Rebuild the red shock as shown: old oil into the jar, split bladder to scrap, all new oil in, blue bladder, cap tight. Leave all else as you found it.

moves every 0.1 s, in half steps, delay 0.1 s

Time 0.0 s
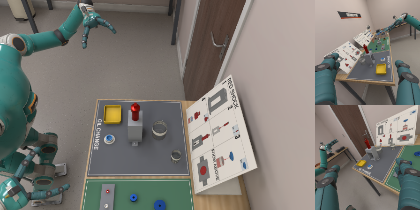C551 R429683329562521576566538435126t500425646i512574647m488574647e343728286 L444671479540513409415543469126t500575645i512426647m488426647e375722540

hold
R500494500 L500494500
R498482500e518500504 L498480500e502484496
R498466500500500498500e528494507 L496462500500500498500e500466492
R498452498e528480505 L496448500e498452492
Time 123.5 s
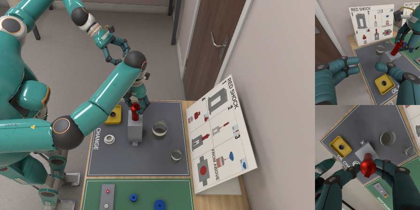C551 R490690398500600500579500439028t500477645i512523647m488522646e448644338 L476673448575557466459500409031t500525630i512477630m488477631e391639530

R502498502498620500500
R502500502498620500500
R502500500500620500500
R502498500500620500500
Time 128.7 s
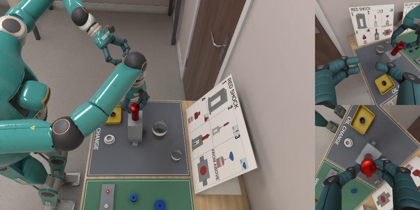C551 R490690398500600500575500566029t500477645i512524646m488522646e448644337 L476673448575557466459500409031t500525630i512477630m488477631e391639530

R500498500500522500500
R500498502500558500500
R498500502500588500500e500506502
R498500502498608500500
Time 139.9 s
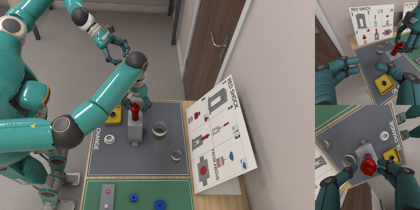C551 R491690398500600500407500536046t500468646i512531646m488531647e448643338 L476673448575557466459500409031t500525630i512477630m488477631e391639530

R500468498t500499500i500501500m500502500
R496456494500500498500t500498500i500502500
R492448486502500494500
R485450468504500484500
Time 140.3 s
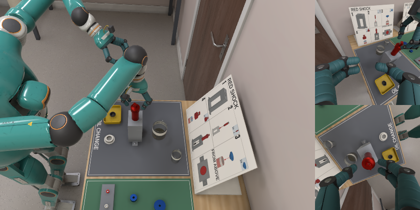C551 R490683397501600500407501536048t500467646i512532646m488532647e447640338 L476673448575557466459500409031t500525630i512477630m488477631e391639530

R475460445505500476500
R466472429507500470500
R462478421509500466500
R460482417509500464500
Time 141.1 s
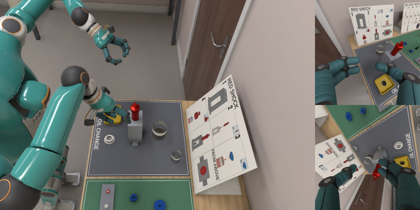C551 R477671368547588510417540538049t500466646i512533646m488532647e434635293 L476673448575557466459500409031t500525630i512477630m488477631e391639530

R481492462504500484500
R490498480500500492500
hold
R500500500500500500500
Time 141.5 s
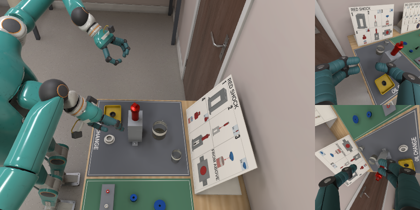C551 R474669360556582512422548540049t500466646i512533646m488532647e424636282 L475673448575557466459500409031t500525630i512477630m488477631e391639530

hold
hold
hold
hold
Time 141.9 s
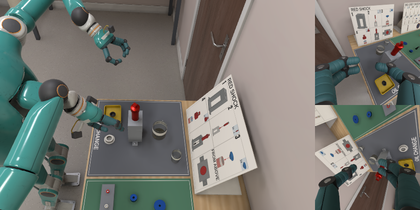C551 R474669360556582512421548540049t500466646i512533646m488532647e424636282 L475673448575557466459500409031t500525630i512477630m488477631e391639530

R502500500
hold
hold
hold
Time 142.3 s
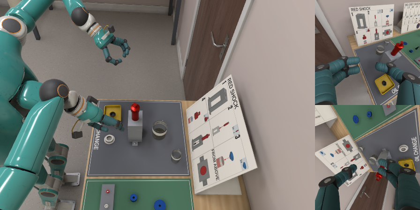C551 R474669360556582512421548540049t500466646i512533646m488532647e424636282 L476673448575557466459500409031t500525630i512477630m488477631e391639530

hold
hold
hold
hold
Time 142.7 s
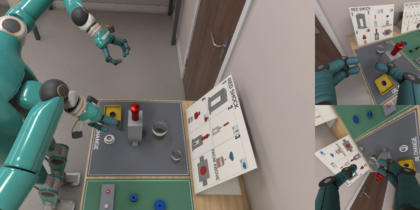C551 R474669360556582512421548540049t500466646i512533646m488532647e424636282 L476673448575557466459500409031t500525630i512477630m488477631e391639530

hold
hold
hold
hold
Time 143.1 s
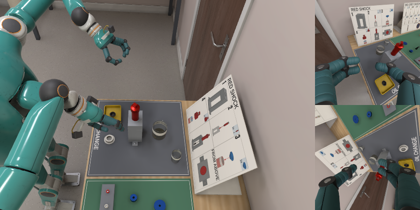C551 R474669360556582512421548540049t500466646i512533646m488532647e424636282 L476673448575557466459500409031t500525630i512477630m488477631e391639530

hold
hold
hold
hold
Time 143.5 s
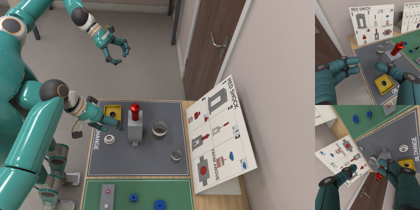C551 R474669360556582512421548540049t500466646i512533646m488532647e424636282 L476673448575557466459500409031t500525630i512477630m488477631e391639530

done
